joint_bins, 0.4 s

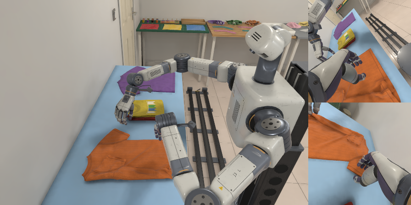R joints 83 41 -88 82 104 -52 -31, 625 -135 85, 1 3 -100, 42 91 3, 34, tips 15 22 125, 21 71 125, 4 72 125, -13 72 122, -28 74 109. L joints 67 43 -68 121 86 -68 -12, 414 47 107, 0 2 -100, -8 100 2, 34, tips 15 -23 124, 21 -71 125, 4 -72 126, -13 -71 122, -28 -74 109. Torso joints 609. Base. Camera 426 797 816, 5 -83 -55, -100 -6 1

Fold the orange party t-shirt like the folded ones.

126 118 127 107 136 131 115 90 128 128 128 128 128 128 128 128 128 128 128 128 128 128 128 127 102 116 129 102 126 156 89 128 128 128 128 128 128 128 128 128 128 128 128 128 128 128 128 128 128 128
